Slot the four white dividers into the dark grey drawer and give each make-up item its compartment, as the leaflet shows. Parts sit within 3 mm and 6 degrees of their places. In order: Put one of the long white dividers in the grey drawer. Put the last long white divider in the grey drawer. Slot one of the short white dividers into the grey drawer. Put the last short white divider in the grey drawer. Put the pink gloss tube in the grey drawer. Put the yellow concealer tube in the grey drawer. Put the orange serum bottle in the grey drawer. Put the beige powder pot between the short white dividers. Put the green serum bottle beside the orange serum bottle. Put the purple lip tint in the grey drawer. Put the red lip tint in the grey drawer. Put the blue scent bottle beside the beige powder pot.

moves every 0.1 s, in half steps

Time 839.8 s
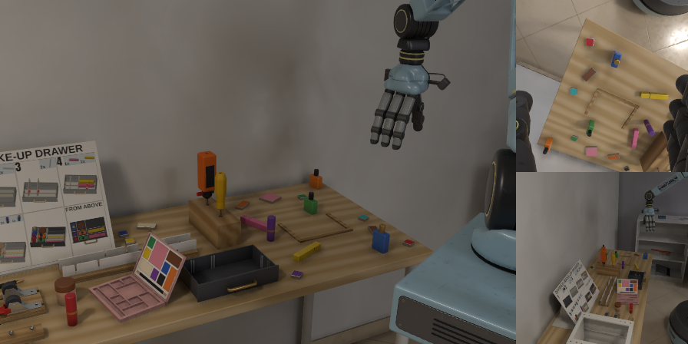C521 R595615624500600500437500422152t500408676i530590678m500590678r470590678e623484530

hold
B505500500
B517500500
B532500500
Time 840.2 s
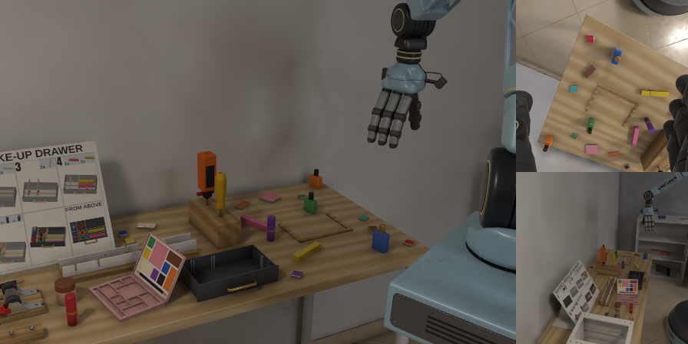C521 R592615627500600500437500422152t500408676i530590678m500590678r470590678e621484532

B545500500
B553500500
B554500500
B549500500
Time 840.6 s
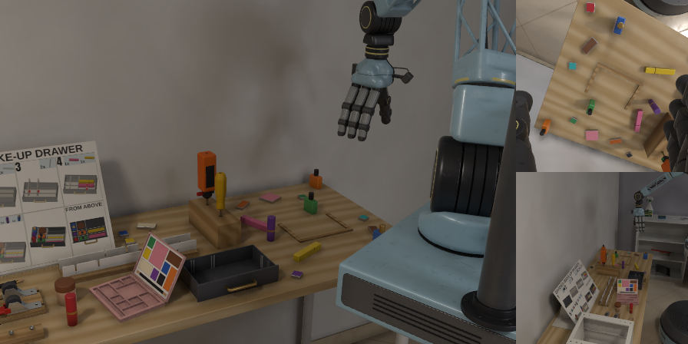C521 R577615639500600500437500422152t500408676i530590678m500590678r470590678e605484545

B539500500
B524500500
hold
hold
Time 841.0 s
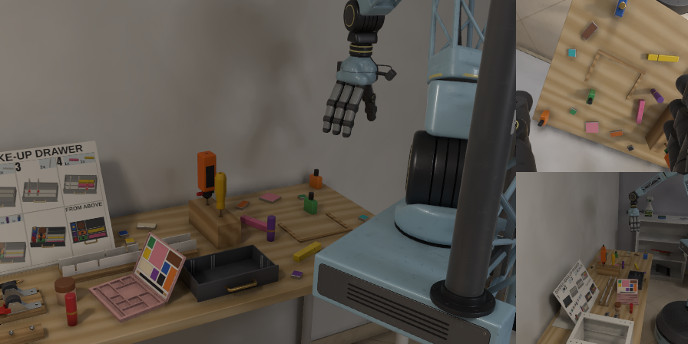C521 R568615646500600500437500422152t500408676i530590678m500590678r470590678e596484553

hold
hold
R489502498500498500500t500501500i500499500m500499500r500499500
R478504491500496500500t500504500i500496500m500496500r500496500
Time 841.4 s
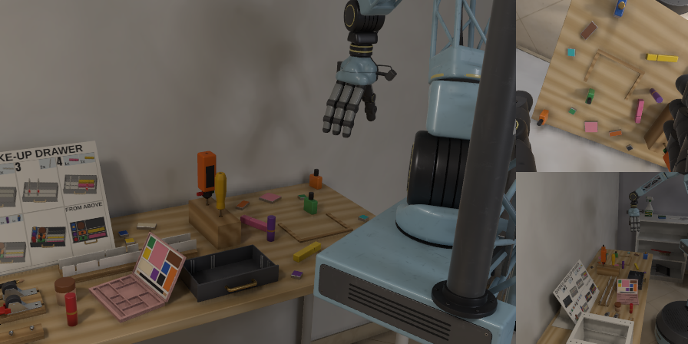C521 R567615646500600500438500422152t500408676i530590678m500590678r470590678e596484553

R463506487500492500500t500508500i500492500m500492500r500492500
R450508483499490499500t500510500i500490500m500490500r500490500
R438510478499488499500t500510499i500490499m500490499r500490499
R427514473499486499500t500509499i500490499m500490499r500490499
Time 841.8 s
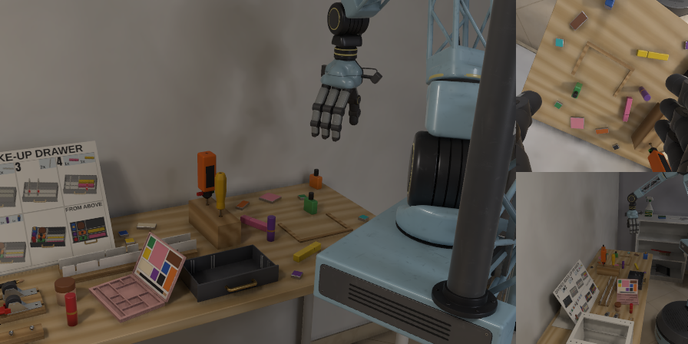C521 R556617642501600499444500417134t500420676i530577678m500577678r470577678e593484553

R423514472500484500500t500507500i500490500m500490500r500490500
R420514472499482501500t500506500i500489500m500489500r500489500
R420514472499482501500t500506500i500489500m500489500r500489500
R418514473497484500500t500507500i500488500m500488500r500488500
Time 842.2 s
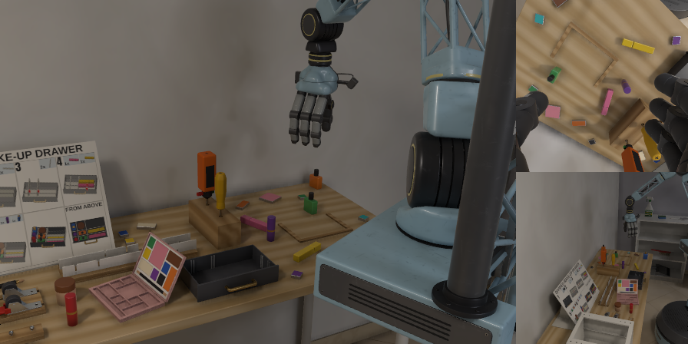C521 R539621635501600498455499411114t500427676i530564678m500564678r470564678e587485555

R417514472499484499500t500508499i500488500m500488500r500488500
R418514473500484500500t500509499i500488500m500488500r500488500
R420514472499484501500t500509500i500488500m500488500r500488500
R420514472499484501500t500509500i500488500m500488500r500488500
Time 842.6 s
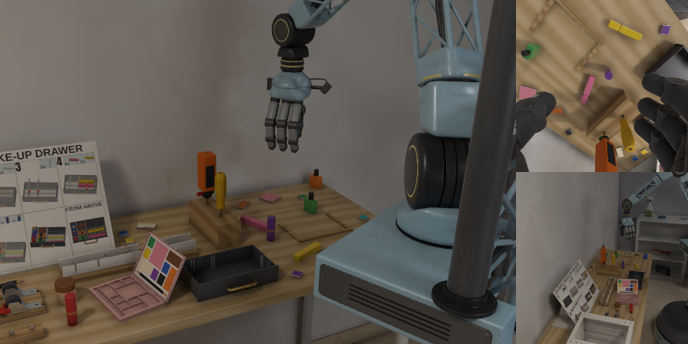C521 R521624629502600497466498406091t500436676i530550678m500550678r470550678e581487558

R420514472497484500500t500510500i500488500m500488500r500488500
R420514472497484500500t500511500i500488500m500488500r500488500
R420514472499484501500t500511500i500488500m500488500r500488500
R420514472499482501500t500510500i500488500m500488500r500488500
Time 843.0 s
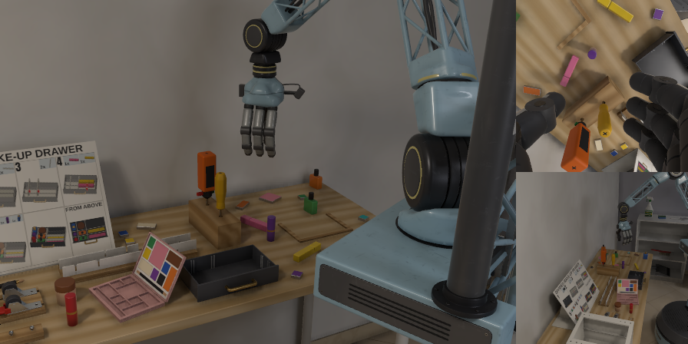C521 R504627623502600496478497403066t500447676i530537678m500537678r470537678e573490562

R420514472500482500500t500511500i500488500m500488500r500488500
R420516472500484500500t500512500i500488500m500488500r500488500
R421514470499484501500t500512500i500488500m500488500r500488500
R420514472499484501500t500512500i500489500m500489500r500489500
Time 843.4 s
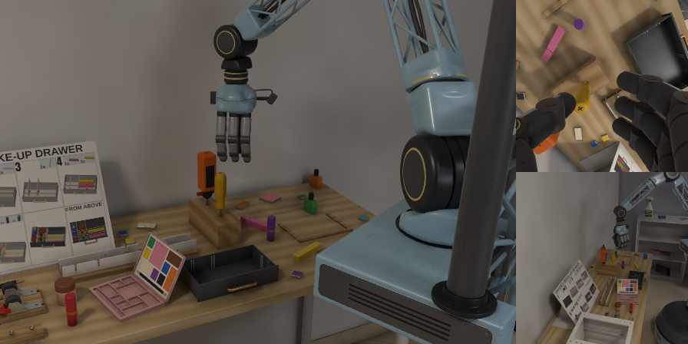C521 R487630617503600496491496401040t500459676i530523678m500523678r470523678e565494566

R420514472499484501500t500512500i500495500m500495500r500495500
R418516470499484501500t500512500i500496500m500496500r500496500
R420514472497484500500t500513500i500498500m500498500r500498500
R421514473497484500500t500513500
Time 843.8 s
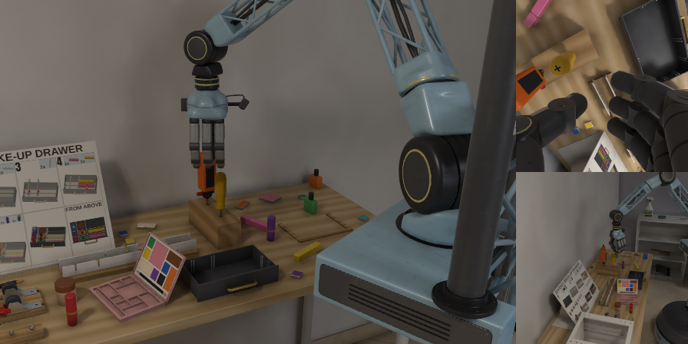C521 R470633611503600494502494400022t500473676i530518678m500518678r470518678e555499570

R420514472499484501500t500503499i500498499m500498499r500498499
R420514472499484501500t500509496i500494498m500494498r500494498
R420514472499484501500t500502500i500499500m500499500r500499500
R418516473499484501500t500502500
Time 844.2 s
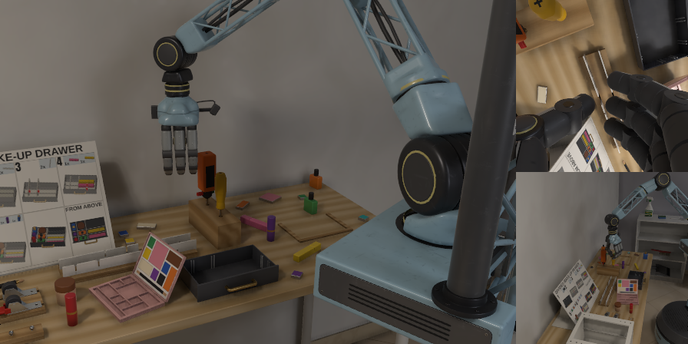C521 R452636605504600493514493401012t500480675i530515677m500515677r470515677e544506573

R420514472499482501500t500507498i500498499m500498499r500498499
R421514470499482501500t500499501i500502501m500502501r500502501
R420514472499484501500i500501500m500501500r500501500
R420514472499484501500t500503500i500499500m500499500r500499500e446544507
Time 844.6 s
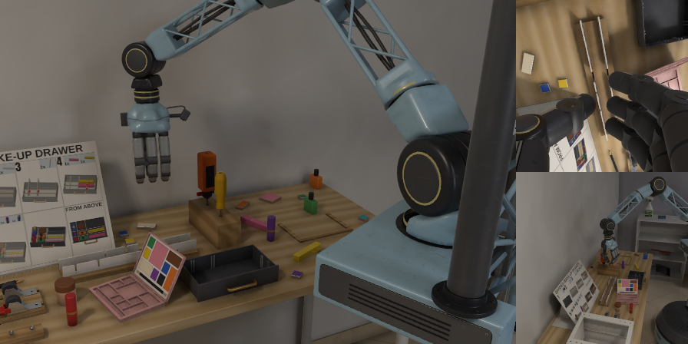C521 R435639599504600492527492404012t500480675i530516678m500516678r470516678e532515575

R420516472499484501500t500500501i500501500m500501500r500501500e446544505
R420516472500484503500e445544500
R420518472500484503500
R423522472499484501500
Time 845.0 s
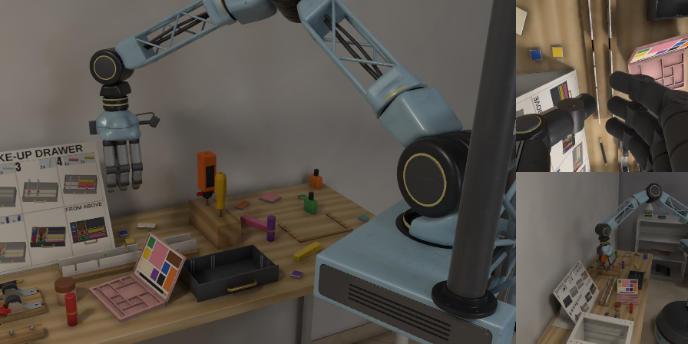C521 R418643593504600492538491408012t500481676i530516678m500516678r470516678e520525575

R431532477499486501500
R440542479499488501500
R456552483500492503500
R468560487501494501500
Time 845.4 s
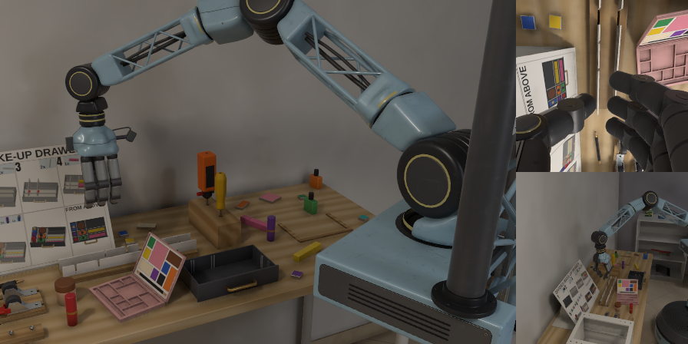C521 R406652589505600491546490412012t500481676i530516678m500516678r470516678e508536574

R483566495501496501500
R489568498
R497564500
R501558499
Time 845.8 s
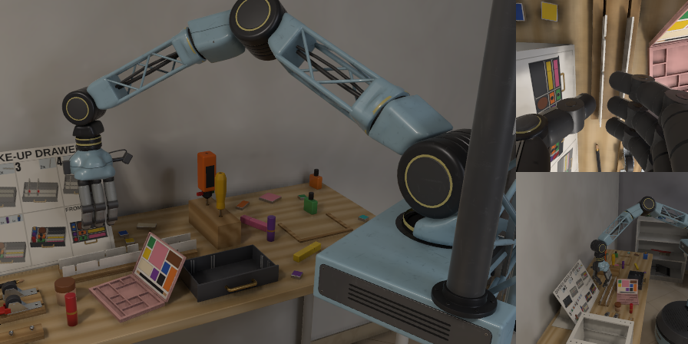C521 R404665588505600492547490412012t500481676i530516678m500516678r470516678e503545575

R501550499
R500544500
R500534500
R500526500
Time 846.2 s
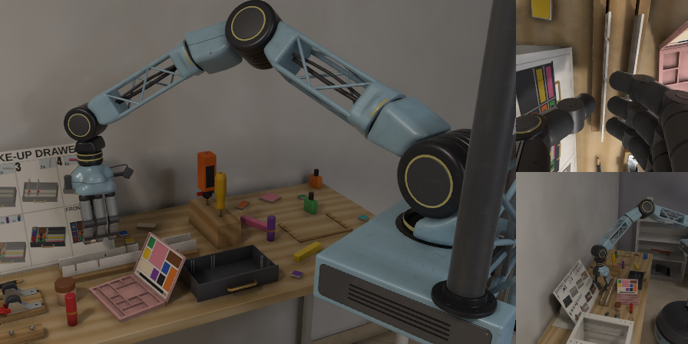C521 R404675588505600492547491412012t500481676i530516678m500516678r470516678e501550576

R500516500
R500510500
R500504500
hold
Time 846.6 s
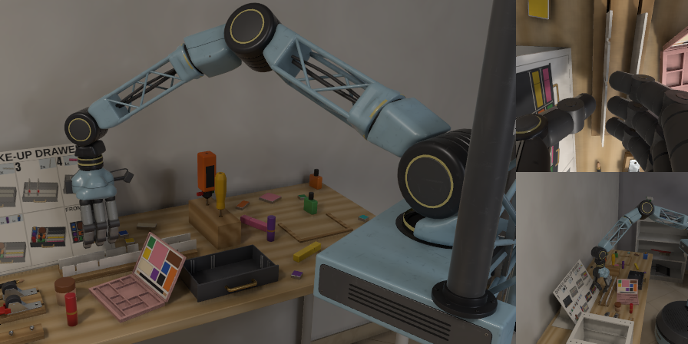C521 R404677588504600492547491412012t500481676i530516678m500516678r470516678e501552576

hold
hold
R510510495
R518524492t500502500i500499500m500499500r500499500
R517534494t500505500i500496500m500496500r500496500
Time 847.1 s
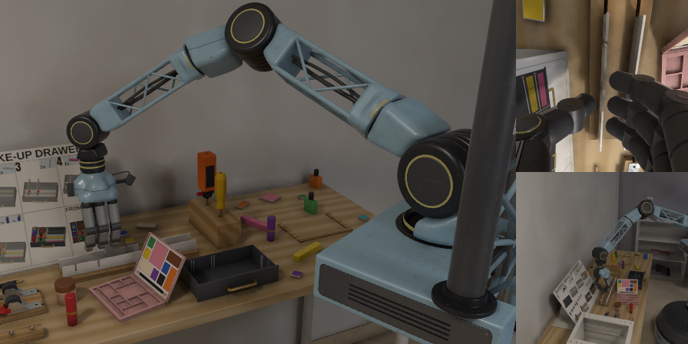C521 R406680587505600492547491412012t500481676i530516678m500516678r470516678e501551577

R508538497
R501532499t500505500i500496500m500496500r500496500
R500520500t500505500i500496500m500496500r500496500
R500508500t500505500i500496500m500496500r500496500
